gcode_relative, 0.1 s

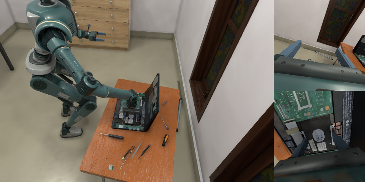R 433 -429 27, 0 0 -100, 95 -32 0, 78. L 357 358 193, 97 -25 -8, -24 -97 8, 110. Base. Camera 232 -1187 1069, 20 67 -71, 97 -24 5

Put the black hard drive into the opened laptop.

T1 G91 G1 X-0.9 Y-0.1 Z0.7 A0.0 B0.0 C0.0 S67.9
